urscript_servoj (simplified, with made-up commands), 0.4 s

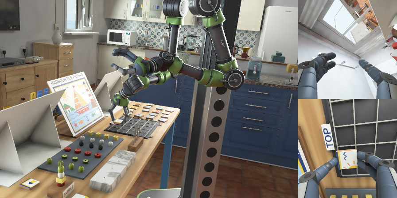R joints -43 -7 95 -42 -75 -103, 398 -38 47, 5 -3 -100, -88 47 -6, 45, tips 0 -32 145, 12 30 147, -12 30 147. L joints -3 -35 141 -51 -46 1, 463 274 429, 97 4 22, 12 76 -64, 54, tips 0 36 146, 12 -35 146, -12 -35 146. Torso joints 753. Base. Camera 578 1463 588, -22 -94 -26, -98 20 9
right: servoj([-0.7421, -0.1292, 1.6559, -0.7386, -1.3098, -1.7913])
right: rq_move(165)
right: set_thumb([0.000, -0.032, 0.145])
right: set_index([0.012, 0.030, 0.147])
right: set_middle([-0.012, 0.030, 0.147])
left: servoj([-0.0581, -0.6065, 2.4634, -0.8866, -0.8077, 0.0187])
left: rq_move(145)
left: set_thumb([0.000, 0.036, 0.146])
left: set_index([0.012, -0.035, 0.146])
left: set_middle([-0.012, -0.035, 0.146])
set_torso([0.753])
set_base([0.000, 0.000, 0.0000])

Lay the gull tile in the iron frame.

right: servoj([-0.7414, -0.1330, 1.6545, -0.7390, -1.3031, -1.7837])
right: rq_move(195)
right: set_thumb([0.000, -0.028, 0.145])
right: set_index([0.012, 0.028, 0.146])
right: set_middle([-0.012, 0.028, 0.146])
left: rq_move(144)
left: set_thumb([0.000, 0.037, 0.146])
left: set_index([0.012, -0.036, 0.146])
left: set_middle([-0.012, -0.036, 0.146])
set_base([0.000, 0.000, 0.0001])
